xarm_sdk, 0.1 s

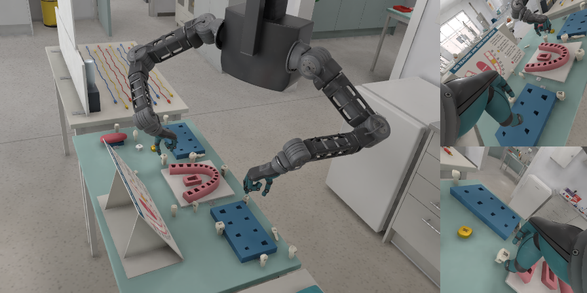R 342 -208 77, 0 0 -100, -94 34 0, 26, tips 15 18 124, 15 76 125, 6 44 74, -10 40 66. L 419 279 170, 1 -1 -100, -51 86 -1, 28, tips 15 -17 124, 15 -77 125, 6 -44 74, -10 -40 66. Base. Camera 1443 750 1082, -71 -44 -55, -58 81 9
right.set_servo_cartesian([342.3, -208.0, 76.7, 179.9, -0.2, -109.9])
right.set_gripper_position(233)
right.move_thumb(15.2, 18.3, 124.1)
right.move_index(15.5, 75.6, 125.0)
right.move_middle(6.0, 43.7, 73.9)
right.move_ring(-10.0, 40.2, 65.6)
left.set_servo_cartesian([418.9, 279.5, 170.2, -179.4, 0.3, -149.3])
left.set_gripper_position(249)
left.move_thumb(14.7, -17.0, 124.3)
left.move_index(14.9, -76.7, 125.1)
left.move_middle(6.0, -43.6, 74.5)
left.move_ring(-9.9, -40.1, 65.9)
base.move(0.0, 0.0, 0.0)

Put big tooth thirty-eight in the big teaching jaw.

right.set_servo_cartesian([340.2, -212.1, 55.1, 179.7, 0.2, -110.6])
right.set_gripper_position(209)
right.move_thumb(15.0, 19.8, 124.0)
right.move_index(15.5, 74.0, 125.0)
right.move_middle(6.0, 43.7, 74.5)
right.move_ring(-10.0, 40.2, 66.1)
left.set_servo_cartesian([418.8, 279.6, 170.3, -179.4, 0.4, -149.3])
left.set_gripper_position(252)
left.move_thumb(14.9, -17.0, 124.3)
left.move_index(14.6, -76.1, 125.1)
left.move_middle(6.0, -43.6, 74.6)
left.move_ring(-9.9, -40.0, 66.2)
